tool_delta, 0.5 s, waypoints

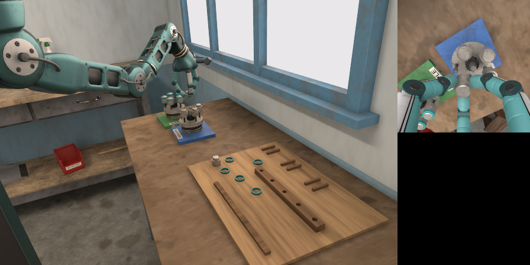R -75 328 1062, 0 100 -1, -68 -1 -73, 22, tips 0 -20 152, 16 9 152, -17 10 152. Base. Camera 498, -4 43 90, 99 10 0

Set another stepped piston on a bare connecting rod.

R486488520501499496485t500512495i485492492m515492492 B500500500
